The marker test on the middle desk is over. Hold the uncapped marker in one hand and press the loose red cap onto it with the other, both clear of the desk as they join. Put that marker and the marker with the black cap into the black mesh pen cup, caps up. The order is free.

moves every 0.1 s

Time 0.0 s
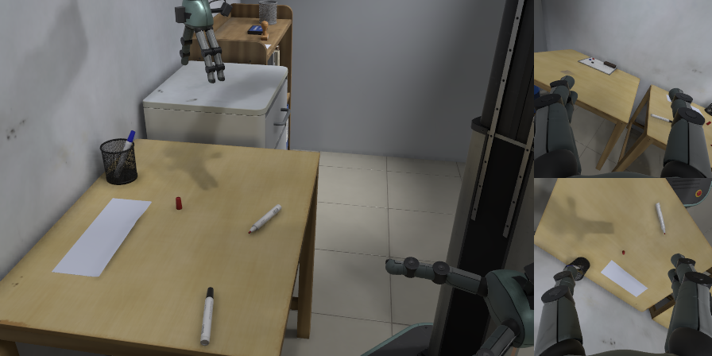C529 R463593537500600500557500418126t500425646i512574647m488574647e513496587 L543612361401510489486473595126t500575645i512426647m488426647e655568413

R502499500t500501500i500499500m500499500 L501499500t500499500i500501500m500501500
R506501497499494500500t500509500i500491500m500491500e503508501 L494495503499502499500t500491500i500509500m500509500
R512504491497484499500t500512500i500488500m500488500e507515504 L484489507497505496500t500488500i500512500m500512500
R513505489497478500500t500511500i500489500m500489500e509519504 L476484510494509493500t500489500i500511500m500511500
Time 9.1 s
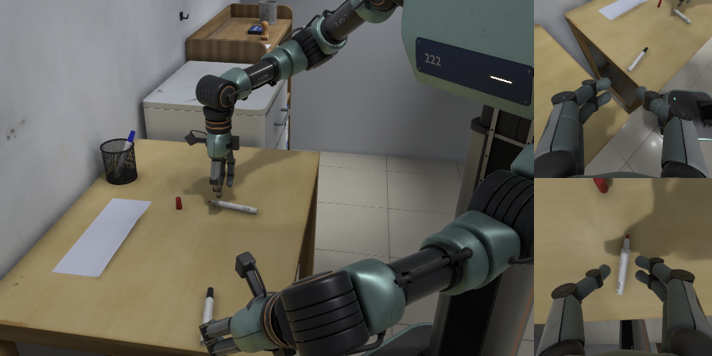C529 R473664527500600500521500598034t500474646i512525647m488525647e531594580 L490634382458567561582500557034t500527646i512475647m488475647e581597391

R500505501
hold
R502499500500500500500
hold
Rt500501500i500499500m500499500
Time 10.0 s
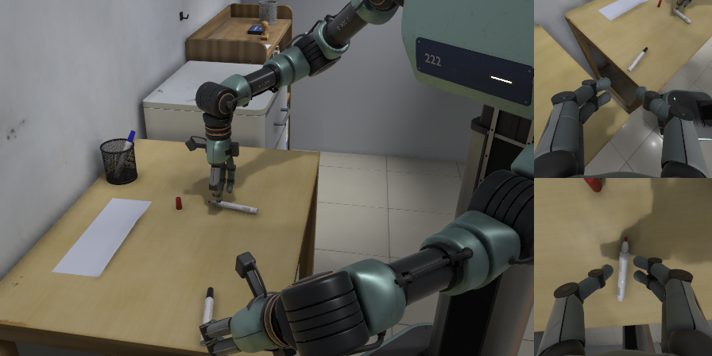C529 R473667527500600500524500597027t500478645i512522646m488522646e532596579 L490634382458567561582500557034t500527646i512475647m488475647e581597391

R502505500501504501500t500499500i500501500
R502505500501504500500i500501500
R501504500500505500500
R501504500500504500500
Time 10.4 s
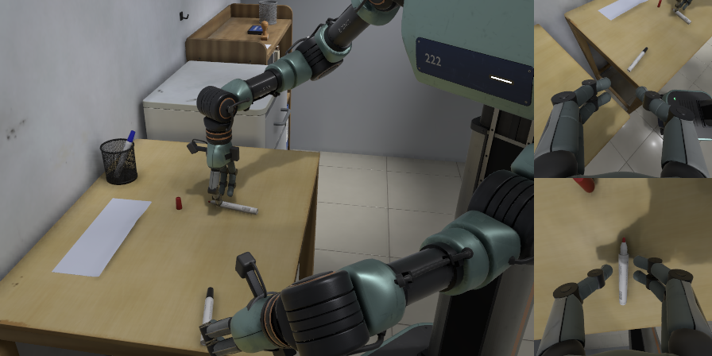C529 R473670527500600500531500595028t500477645i512522646m488522646e534599577 L490634382458567561582500557034t500527646i512475647m488475647e581597391

R502505500500504500500
R502505500500504500500
R501504500500504500500
R501504500
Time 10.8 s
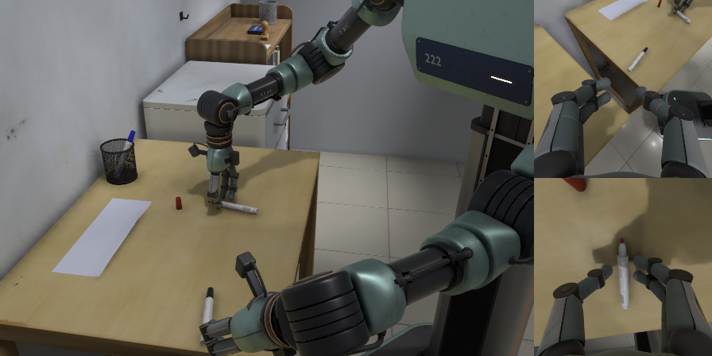C529 R474672527501600500536499593028t500477645i512522646m488522646e535600576 L490634382458567561582500557034t500527646i512475647m488475647e581597391

R501504500500501501500
R501504500
R502504500
R501504500
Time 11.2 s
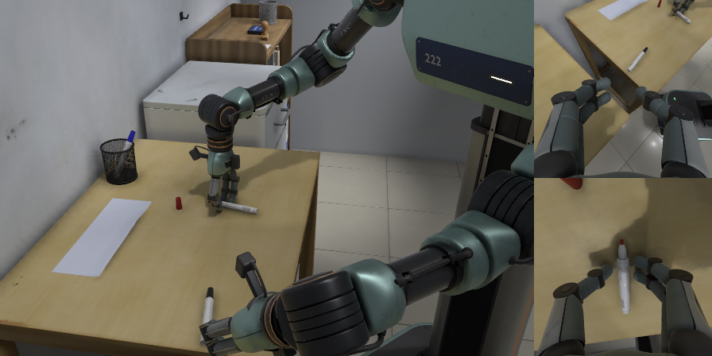C529 R474675527500600500536500593028t500477645i512522646m488522646e536602575 L490634382458567561582500557034t500527646i512475647m488475647e581597391

R501505500
R501499500
hold
hold
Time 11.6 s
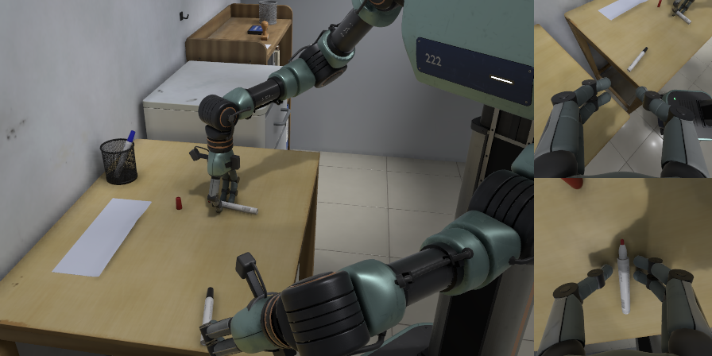C529 R474675527500600500536500593028t500477645i512523646m488522646e536602575 L490634382458567561582500557034t500527646i512475647m488475647e581597391

hold
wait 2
R501499501t500504500i500496500m500496500
hold
Rt500504500i500496500m500496500
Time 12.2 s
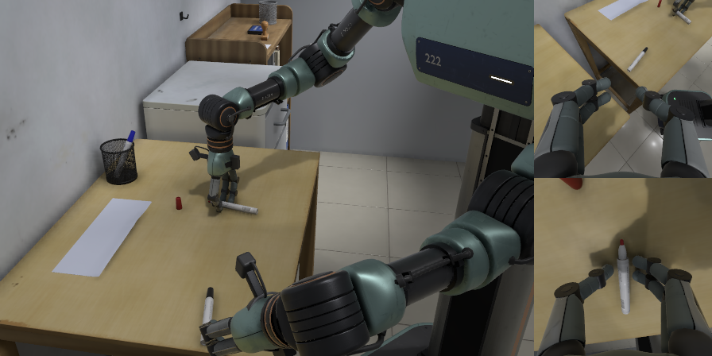C529 R474675527500600500536500593024t500479645i512520646m488520646e536602575 L490634382458567561582500557034t500527646i512475647m488475647e581597391

Rt500504500i500496500m500496500
Rt500504500i500496500m500496500
Rt500504500i500496500m500496500
Rt500504500i500496500m500496500
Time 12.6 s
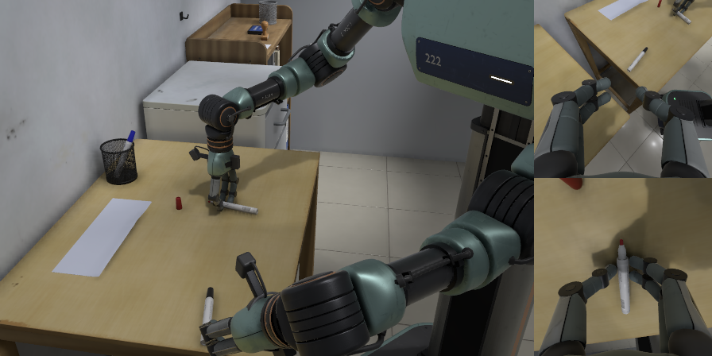C529 R474675527500600500536500593016t500483645i512516646m488516646e536602575 L490634382458567561582500557034t500527646i512475647m488475647e581597391

Rt500504500i500496500m500496500
R501499500t500499500i500495500m500501500
Rt500504498i500498499m500498499
Rt500509496i500495497m500494497
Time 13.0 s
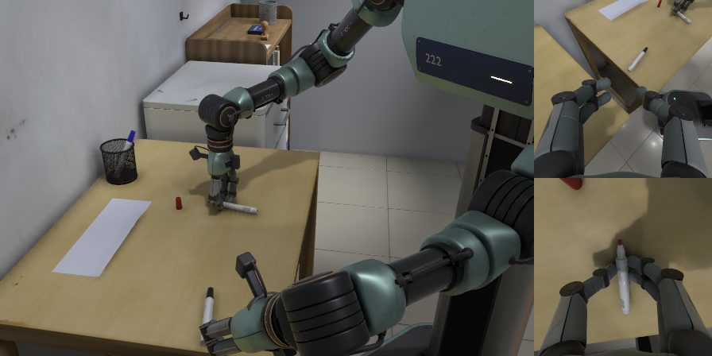C529 R474674527500600500536500593014t500484646i512514647m488515647e536602575 L490634382458567561582500557034t500527646i512475647m488475647e581597391

Rt500514494i500492496m500490496
Rt500512495m500491497
hold
hold
